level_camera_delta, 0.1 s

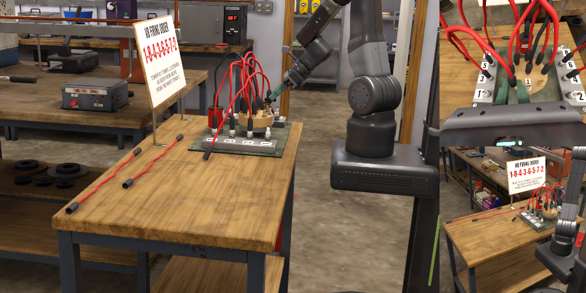R 193 408 1898, -68 73 6, 11 2 99, 16. Base. Camera 576, 0 30 95, 100 -2 0

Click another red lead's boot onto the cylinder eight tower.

R489511511500503502484 B500500500
